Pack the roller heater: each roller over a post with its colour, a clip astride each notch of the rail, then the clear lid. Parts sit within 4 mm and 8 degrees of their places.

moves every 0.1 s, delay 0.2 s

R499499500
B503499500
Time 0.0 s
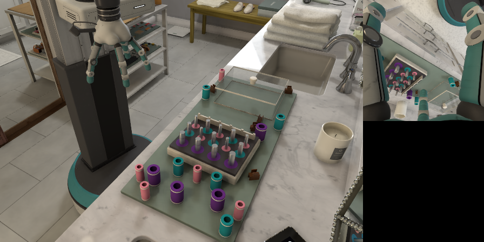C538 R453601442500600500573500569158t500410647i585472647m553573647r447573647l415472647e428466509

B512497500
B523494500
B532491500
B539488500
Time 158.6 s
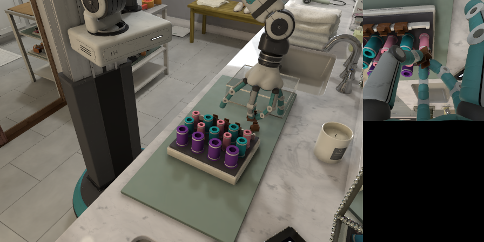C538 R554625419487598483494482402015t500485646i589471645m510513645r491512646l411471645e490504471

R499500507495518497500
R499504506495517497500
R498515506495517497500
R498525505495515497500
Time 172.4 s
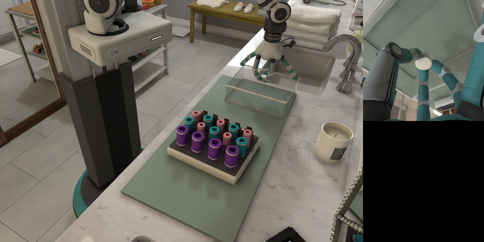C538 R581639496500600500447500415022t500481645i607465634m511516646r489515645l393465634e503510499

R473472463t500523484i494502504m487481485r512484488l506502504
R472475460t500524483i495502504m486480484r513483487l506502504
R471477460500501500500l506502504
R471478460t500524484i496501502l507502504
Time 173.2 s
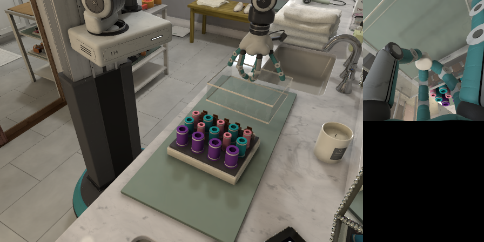C538 R559619464500600501445501416022t500482645i597469642m511516646r489515645l407469643e483494488

R470479460499501500500
R471478460
R471478460
R470481459
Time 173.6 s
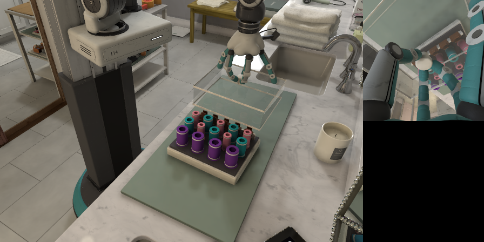C538 R545610444501600500445501417022t500482645i593469644m511516646r489515645l411471645e470488483

R470485458
R471496460500501501500
R474508464
R483518477
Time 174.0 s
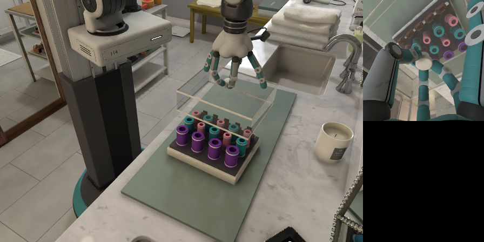C538 R532605425500600500444501417022t500482645i593469644m511516646r489515645l411471645e464487478

R492521490
R497512498
R498502500
hold
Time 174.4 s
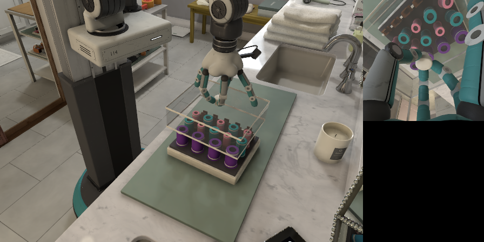C538 R527613419500600501444500417022t500482645i593469644m511516646r489515645l411471645e466489474

hold
R499504501498498500500
R499511502498497500500
R499520502499498500500
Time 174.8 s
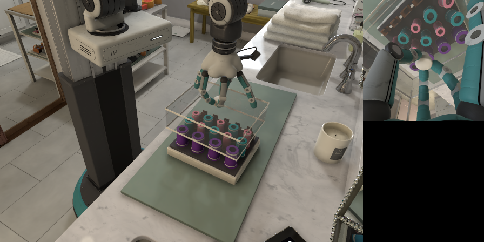C538 R527613419500600500444500417022t500482645i593469644m511516646r489515645l411471645e466489473

R499525500
R499524500
R498519500
R498513501
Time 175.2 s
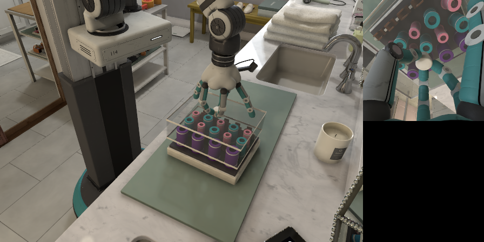C538 R527624419499600498447498416022t500482645i593469644m511516646r489515645l411471645e470492471

R498508500t500523485m486478483
R498505500
R499504500
R499502500
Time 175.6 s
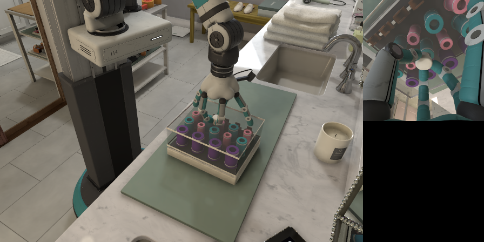C538 R527631419499600498447498416022t500482645i593469644m511516646r489515645l411471645e473495468

hold
hold
R498500500500499500500t500512493m493488492r507491494
Rt500499500m500499500r500499500
R498500501500498500500m500501500r500501500
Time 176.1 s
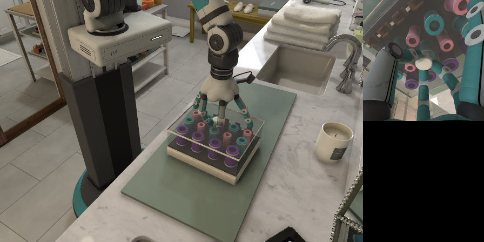C538 R527632419500600498447498415022t500482645i593469644m511516646r489515645l411471645e474496467

Rm500501500r500501500
R499500501500499500500t500500499r500501500
R499500500500498500500t500499500i501500499m501501500r499501500l498500499
R498499500t500495500i503499499m503504500r497504500l497499499
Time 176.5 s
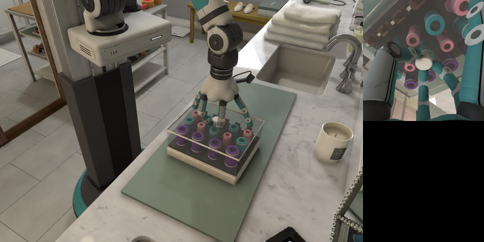C538 R527632419500600498449498414026t500480645i593469644m512518646r488517645l411471645e474495467

R498496500t500495500m504504499
R498483500500502499500t500496500i504499498m503504500l496498498
R497468501500504499500t500498501i505499496l489496493
R492458506500503500500t500498501i512496490m501501501r499502501l487496492
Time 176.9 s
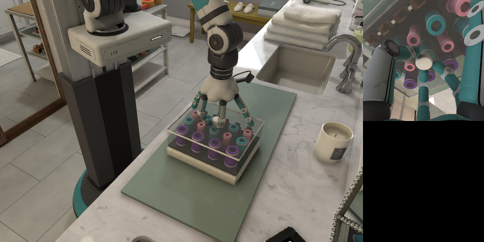C538 R527631419500600498450498414034t500475645i596468642m515521646r486520645l408470644e473494468

R486456512t500496501i514496490m502502501r497503501l487496492
R478461519t500493501i511496491m504505501r495506501l490497493
R471468524t500490500i507498494m506508500r494508500l491498493
R468473526t500492500i506498494r495507500
